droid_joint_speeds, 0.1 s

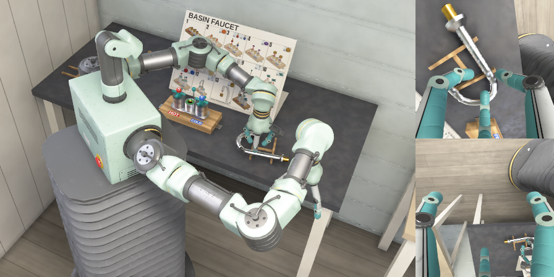R joints 128 78 -108 109 -126 134 72, 376 -456 1107, 0 0 -100, 0 100 0, 142, tips 0 -82 147, 71 41 147, -71 41 147. L joints 91 -3 -104 70 -112 92 -91, 520 -83 909, 0 0 -100, -71 -70 0, 42, tips 0 29 147, 25 -14 147, -25 -14 147. Torso joints 382. Base. Camera -341 -1050 2205, 39 59 -71, 85 -52 3

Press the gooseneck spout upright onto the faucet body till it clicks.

[-0.01, 0.01, 0.00, 0.01, 0.00, -0.01, 0.01, 0.00, 0.000, 0.000, 0.000, 0.000, 0.000, 0.000, 0.000, 0.000, 0.000, -0.21, -0.01, 0.05, -0.07, -0.20, -0.02, 0.01, 0.70, 0.000, 0.000, 0.000, 0.000, 0.000, 0.000, 0.000, 0.000, 0.000, 0.004, 0.000, 0.000, 0.00]
